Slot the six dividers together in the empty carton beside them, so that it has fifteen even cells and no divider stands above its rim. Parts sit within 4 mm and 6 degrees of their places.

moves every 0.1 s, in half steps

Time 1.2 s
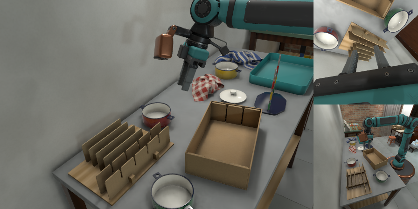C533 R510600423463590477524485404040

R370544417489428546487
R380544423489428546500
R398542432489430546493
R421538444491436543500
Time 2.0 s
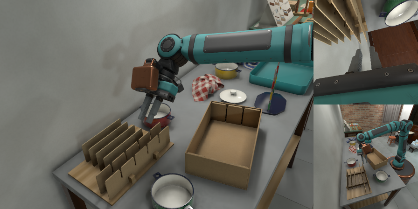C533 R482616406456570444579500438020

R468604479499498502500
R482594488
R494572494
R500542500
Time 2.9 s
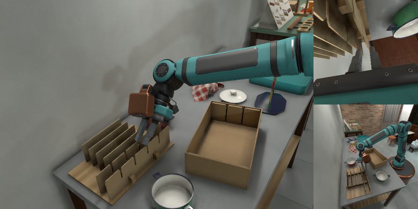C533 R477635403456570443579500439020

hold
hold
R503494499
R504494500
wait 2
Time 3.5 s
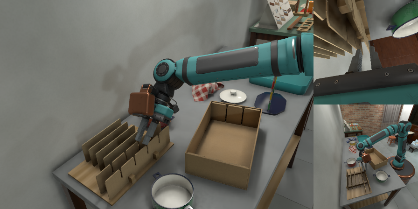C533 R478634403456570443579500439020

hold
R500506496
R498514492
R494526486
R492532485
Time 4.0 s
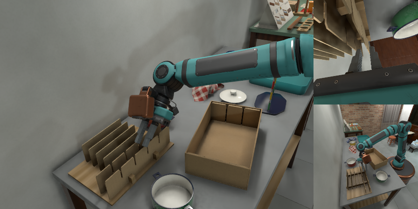C533 R477636402456570443579500439020

R494534486
R495528488
R496522491
R498518492
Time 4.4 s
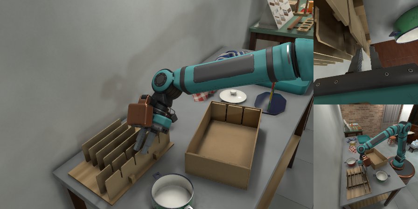C533 R476641400456570443579500439020

R500512496
R501506498
hold
hold
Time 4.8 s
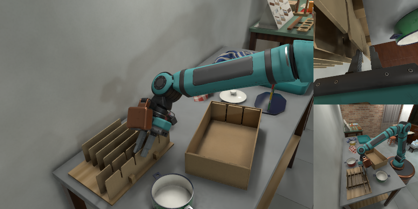C533 R475644399456570443579500439020

R502498501500500500480
hold
hold
hold
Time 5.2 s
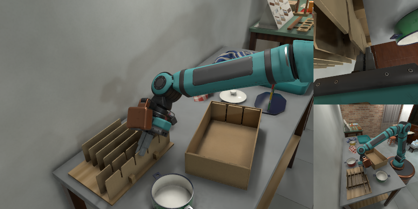C533 R475644400456570443579500439002

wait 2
R501484498
R501468498
R503442499
R504420500
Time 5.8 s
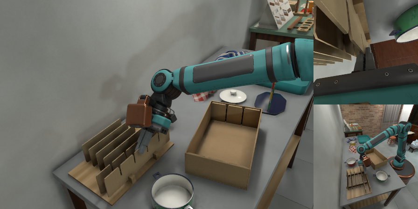C533 R475640399456570443579500439002

R508394502
R518382505
R544396515500496500500
R575422526500492500500
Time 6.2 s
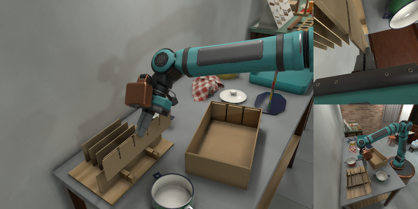C533 R478623400457570443579500439002

R609454538499488502500
R634478546500486500500
R647492551500484500500
R651498553501484498500
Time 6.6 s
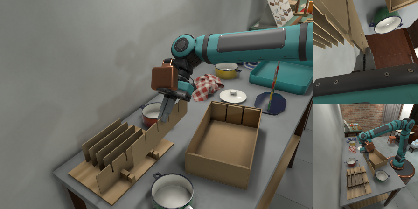C533 R498617407460570440584501445002

R651498553501484498500
R651498553501484498500
R644500549501484498500
R634502546501484498500
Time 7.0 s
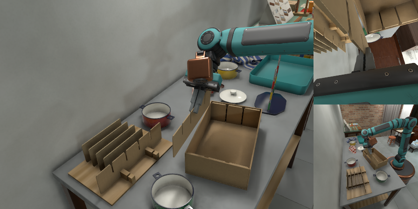C533 R523617416466570437588501453002

R612506537501486498500
R589510529501490498500
R562518519
R541520513
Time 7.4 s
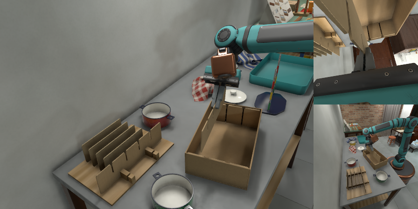C533 R538618421470570435591501458002

R521516507
hold
R504502500
hold
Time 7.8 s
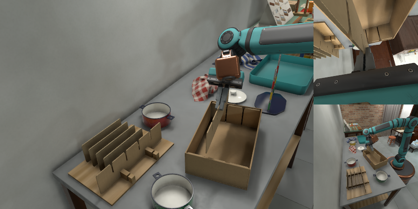C533 R542621423470570435591500459002

hold
R501498498
hold
hold
R499498497
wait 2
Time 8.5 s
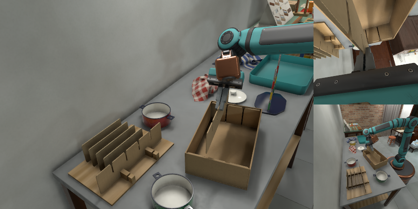C533 R542621423470570435591500459002

hold
R501502498
R501508498
R501514498
R501518498
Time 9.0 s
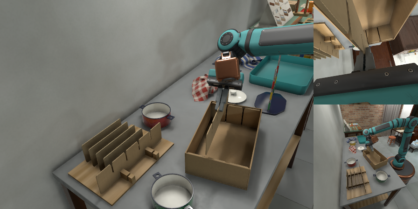C533 R542622423470570435591500459002

R501520498
R501522498
R501524498
R501528498500498500500
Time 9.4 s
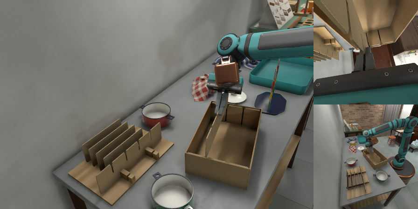C533 R542626423470570435591500459002

R501534498
R501540498
R501544498
R501546498
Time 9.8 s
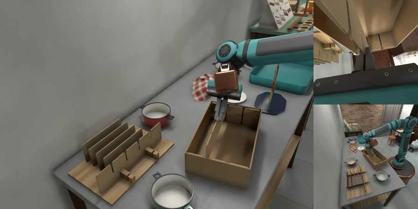C533 R541633423471570435591500459002

R501548498
R503548499
R502542501
R503532499
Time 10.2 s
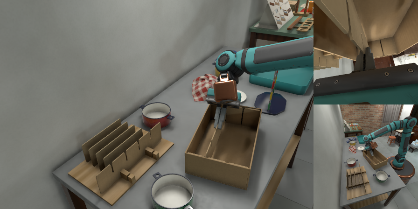C533 R542640423471570435591500459002

R501524498
R501516498
hold
R501502498
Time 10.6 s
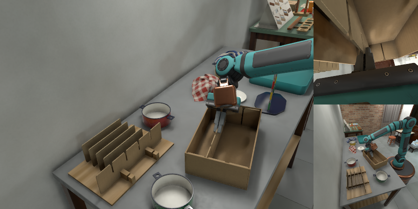C533 R542645423471570435591500459002

hold
hold
R501500498500500500518
hold
R501498498
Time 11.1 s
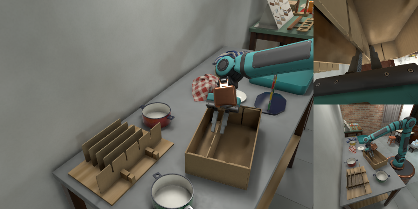C533 R542645423471570435591500459020

hold
R501490498
R501478498
R496458498
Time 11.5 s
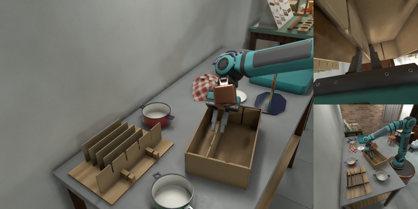C533 R541643423471570435591500459020

R491434495
R471428491500502500500
R440438484500506500500
R407460480500510500500
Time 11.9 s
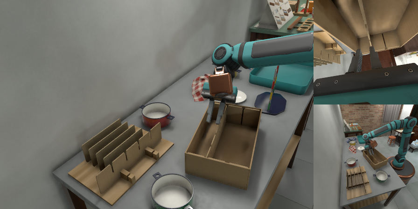C533 R537634422470570435591500458020

R376480473500514500500
R360490469500514500500
R352496467499516502500
R351498466499516502500
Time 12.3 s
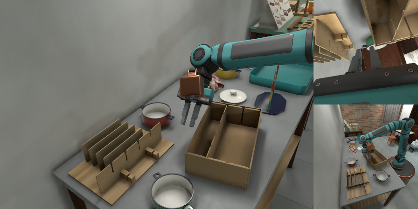C533 R512631417465570438587499450020

R349498465499516502500
R350498468501514503500
R350498468501514503500
R362500470501514503500
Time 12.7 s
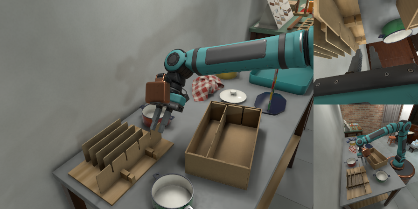C533 R487631412460571441583500444020

R381504473499514502500
R409510479499512502500
R440514486
R465516493
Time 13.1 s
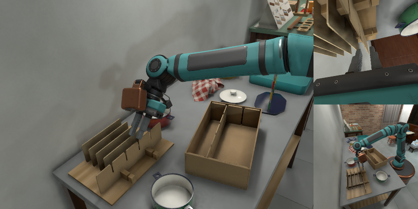C533 R472633409457570444579500439020

hold
hold
hold
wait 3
R504498502
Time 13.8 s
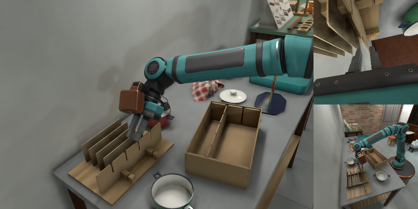C533 R470635408456570444579500439020

hold
hold
R503496499
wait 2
R500504496
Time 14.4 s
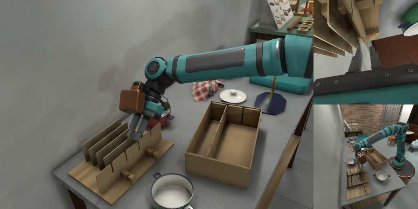C533 R470635409456570444579500439020

R498514492
R493526487
R491532486
R491532486
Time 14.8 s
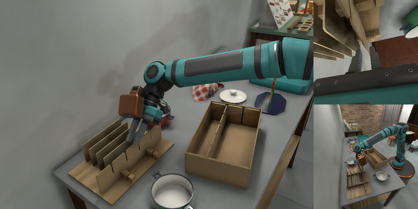C533 R469638407456570444579500439020

R494526490
R496522491
R497518494
hold
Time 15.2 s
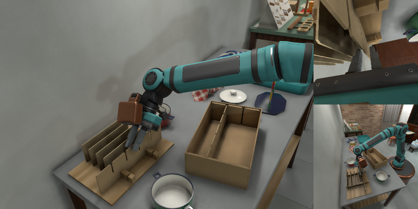C533 R468643405456570444579500439020

hold
hold
R503498499500500500480
hold
